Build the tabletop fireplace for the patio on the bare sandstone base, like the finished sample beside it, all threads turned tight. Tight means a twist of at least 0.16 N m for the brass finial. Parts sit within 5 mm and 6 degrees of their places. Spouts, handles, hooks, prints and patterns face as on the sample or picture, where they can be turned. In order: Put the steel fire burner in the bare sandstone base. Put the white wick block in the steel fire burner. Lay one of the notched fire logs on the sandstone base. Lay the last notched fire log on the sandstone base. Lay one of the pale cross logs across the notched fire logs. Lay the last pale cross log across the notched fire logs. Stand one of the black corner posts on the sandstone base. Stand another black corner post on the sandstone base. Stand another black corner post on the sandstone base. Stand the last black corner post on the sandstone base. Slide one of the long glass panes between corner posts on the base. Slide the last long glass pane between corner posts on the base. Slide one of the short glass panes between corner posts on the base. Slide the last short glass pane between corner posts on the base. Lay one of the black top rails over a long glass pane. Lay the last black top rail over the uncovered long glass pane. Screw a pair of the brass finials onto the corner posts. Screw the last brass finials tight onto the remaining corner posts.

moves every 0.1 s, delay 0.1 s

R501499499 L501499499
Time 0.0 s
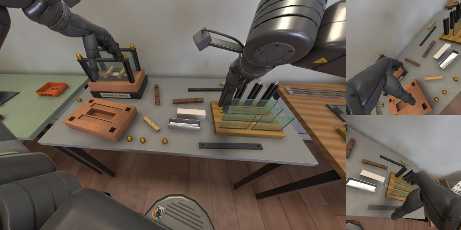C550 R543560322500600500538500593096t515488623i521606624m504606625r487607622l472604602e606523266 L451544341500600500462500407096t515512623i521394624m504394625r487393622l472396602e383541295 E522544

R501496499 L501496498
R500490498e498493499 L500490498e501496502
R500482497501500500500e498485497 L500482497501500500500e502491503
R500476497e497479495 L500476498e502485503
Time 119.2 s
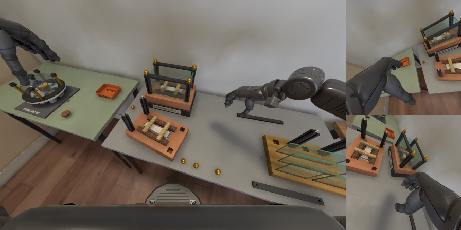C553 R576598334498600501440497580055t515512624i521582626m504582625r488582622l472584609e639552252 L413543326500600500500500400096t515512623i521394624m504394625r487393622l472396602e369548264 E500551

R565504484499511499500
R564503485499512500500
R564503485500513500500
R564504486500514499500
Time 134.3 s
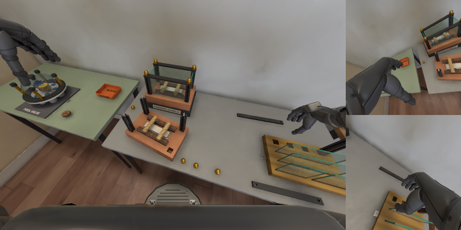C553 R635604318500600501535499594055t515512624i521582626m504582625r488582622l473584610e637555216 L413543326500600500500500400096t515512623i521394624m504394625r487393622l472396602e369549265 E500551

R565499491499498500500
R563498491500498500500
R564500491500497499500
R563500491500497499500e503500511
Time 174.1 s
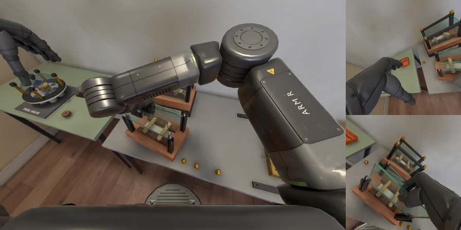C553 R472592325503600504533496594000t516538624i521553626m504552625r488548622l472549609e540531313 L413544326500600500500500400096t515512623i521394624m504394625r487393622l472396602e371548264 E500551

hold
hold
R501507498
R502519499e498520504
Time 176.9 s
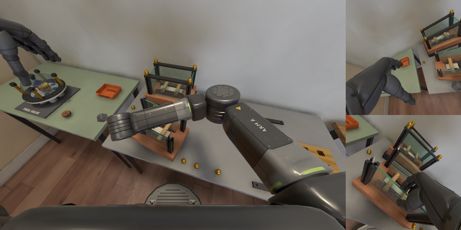C553 R472618325503600504533495594032t515523625i521570625m504570625r487570622l472571609e540566314 L413544326500600500500500400096t515512623i521394624m504394625r487393622l472396602e370548264 E500551

R503469499
R512471499500499500500e508475505
R525476499e520470507
R541482501500498500500e536463508
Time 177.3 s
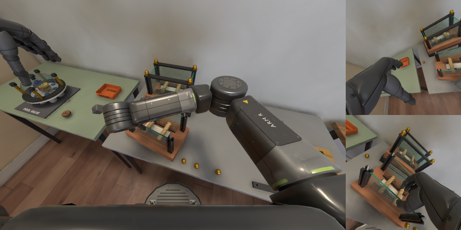C553 R477607325503600504532495595034t515522625i521571625m504571625r487571622l472574610e545557316 L413544326500600500500500400096t515512623i521394624m504394625r487393622l472396602e371548264 E500551

R554486502e549457506
R563489504499499500500e557454500
R566490505
R566493505499499500500
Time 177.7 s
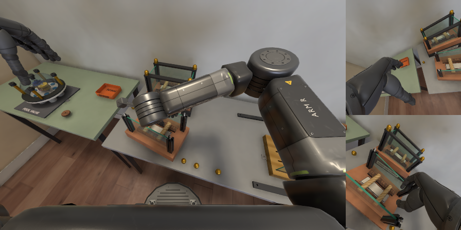C553 R497602326502600504530496595034t515522625i521571625m504571625r487571622l472574610e562543317 L413543326500600500500500400096t515512623i521394624m504394625r487393622l472396602e370548264 E500551

R566495505
R567495506499499500500
R566496505
R567497503500499500500e568500460
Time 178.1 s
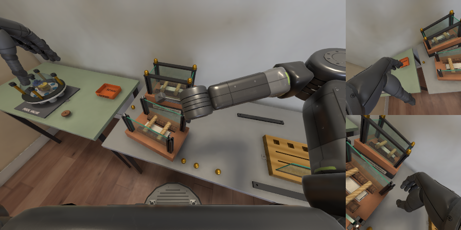C553 R528600329501600503529497596034t515522625i521571625m504571625r487571622l472574610e598541307 L413543326500600500500500400096t515512623i521394624m504394625r487393622l472396602e370548264 E500551

R568498500e567499451
R568499497500499500500
R567501494
R567502490499499500500
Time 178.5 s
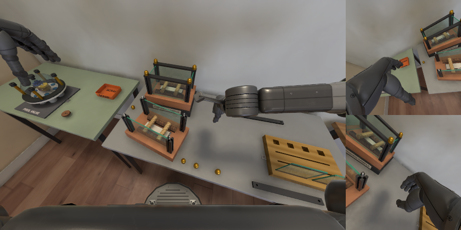C553 R551600329501600502527497596034t515522625i521571625m504571625r487571622l472574610e618541291 L413544326500600500500500400096t515512623i521394624m504394625r487393622l472396602e370548263 E500551

R566504488
R565505484500499500500
R565507481500499500500
R562508477500498500500
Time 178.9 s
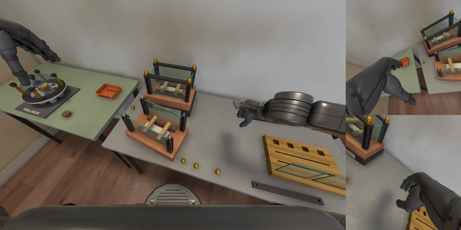C553 R578602323501600502525498597034t515522625i521571625m504571625r487571622l472574610e637548259 L413544326500600500500500400096t515512623i521394624m504394625r487393622l472396602e369548264 E500551

R560509475
R559510471499499499500e494516419
R558512468499499499500
R555514466
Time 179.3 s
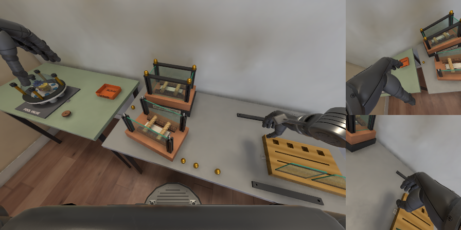C553 R603607312501600501523499597034t515522625i521571625m504571625r487571622l472574610e639554224 L413544326500600500500500400096t515512623i521394624m504394625r487393622l472396602e369548264 E500551

R555515465499499500500
R553514465499498500500e477501448
R552515465e477500457
R547516467500498500500e480498467
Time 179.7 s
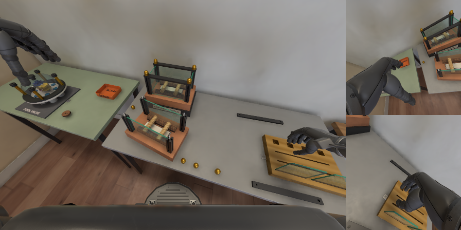C553 R628613296500600501521499598034t515522625i521571625m504571625r487571622l472574610e628556194 L413543326500600500500500400096t515512623i521394624m504394625r487393622l472396602e369548264 E500551

R541516469e483496474
R529516474499499500500e488499484
R517515481499499500500
R508509490
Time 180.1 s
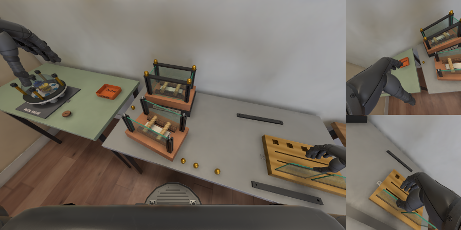C553 R640620285500600500520500598034t515522625i521571625m504571625r487571622l472574610e623556187 L413544326500600500500500400096t515512623i521394624m504394625r487393622l472396602e369548264 E500551

R502503497
hold
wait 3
R499500503
R498500504
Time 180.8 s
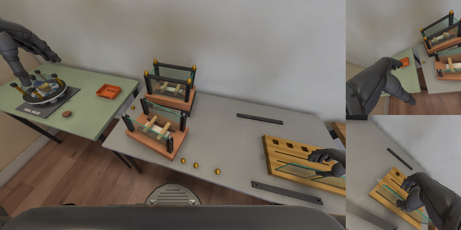C553 R642621283500600500520500598034t515522625i521571625m504571625r487571622l472574610e622556186 L413544326500600500500500400096t515512623i521394624m504394625r487393622l472396602e369548264 E500551

hold
hold
hold
R500508501t500506500i500497500m500496500r500495500l500497500
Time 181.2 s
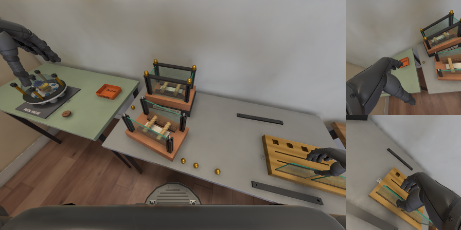C553 R641622284500600500520500598034t515522625i521571625m504571625r487571622l472574610e622556186 L413544326500600500500500400096t515512623i521394624m504394625r487393622l472396602e369548264 E500551

R500517501t500507500i500496500m500495500r500494500l500496500
R500524501m500495500r500494500l500495500
R500526501t500506500i500496500m500495500r500494500l500495500e502508503
R500523500t500505500i500496500m500495500r500494500l500494500
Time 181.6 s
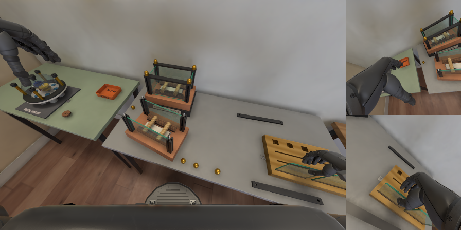C553 R641630284500600500519500598022t515529625i521567625m504566625r487565622l472569610e624558188 L413544326500600500500500400096t515512623i521394624m504394625r487393622l472396602e369548264 E500551

R500517500i500496500m500495500r500494500l500494500
R500509501t500505500i500496500m500495500r500494500l501494500
Rt500505500i500496500m500495500r500494500l501494500
Rt500505500i500496500m500495500r500494500l500494500
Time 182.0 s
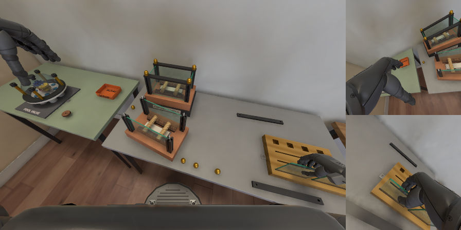C553 R641635284500600500519500598010t515535625i521562625m504559626r487557622l473561610e624559189 L413543326500600500500500400096t515512623i521394624m504394625r487393622l472396602e369548264 E500551

Rt500505500i500496500m500495500r500494499l500494500
R499499501t500505500i500496500m500495500l500494500
Rt500502500i500496500m500494500
Rt500500499i500495500m500499499r500499500
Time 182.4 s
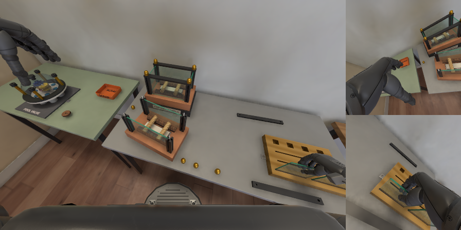C553 R641635284500600500519500598003t515538625i521557625m504554626r487553622l472554610e624559189 L413543326500600500500500400096t515512623i521394624m504394625r487393622l472396602e369548264 E500551

Ri500495500m500500499
Ri500495500
Rt500508498i499499499m500497499r501499500l500497500
Rt501516496i499496498m500495499r501498499
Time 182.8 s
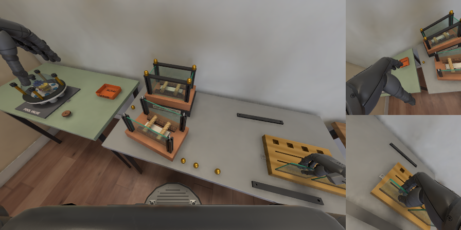C553 R641635284500600500519500598003t515536625i521554626m504554625r487552622l472553610e624559189 L413543326500600500500500400096t515512623i521394624m504394625r487393622l472396602e369548264 E500551

Rt502521493i499493496m500494498r501497499
Ri500491496
hold
Rm501494497
R500491501
R500475501e496495494
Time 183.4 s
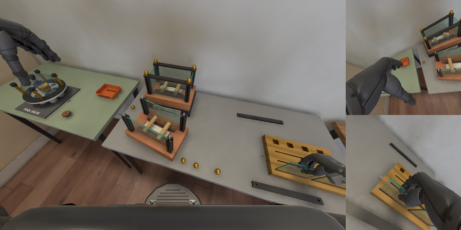C553 R641635284500600500519500598000t516539625i522555625m504553626r488552622l472550610e624558189 L413543326500600500500500400096t515512623i521394624m504394625r487393622l472396602e369548264 E500551

R490462504500498500500e495491491
R472457510500494500500e498492497
R456461518500491500500e503495503
R448464525500489500500e510496514
